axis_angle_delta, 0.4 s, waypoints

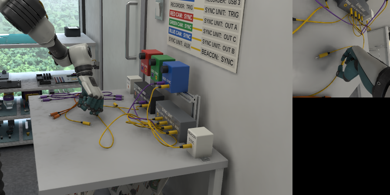R 158 -551 30, -28 25 -93, -11 -97 -23, 8, tips 18 31 106, 18 63 108, 6 44 74, -10 40 66, -22 39 60. Base. Camera -856 -1208 494, 88 36 -31, 39 -92 3

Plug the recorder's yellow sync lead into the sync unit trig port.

position: -0.7 -0.2 -0.1; rotation: -0.39 -0.22 -0.89 32.7; thumb: 0.0 0.0 0.0; index: 0.0 0.0 0.0; middle: 0.0 0.0 0.0; ring: 0.0 0.0 0.0; little: 0.1 0.0 -0.1
base: 0.0 0.0 0.0
